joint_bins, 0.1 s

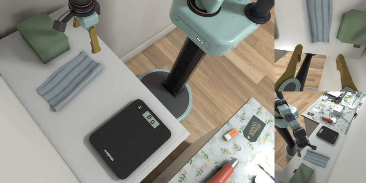R joints 23 55 52 0 73 -16, 427 -154 139, 0 0 -100, -11 -99 0, 100. Torso joints 793. Camera 658 249 728, -35 -25 -90, -74 66 11

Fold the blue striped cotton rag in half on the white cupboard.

done
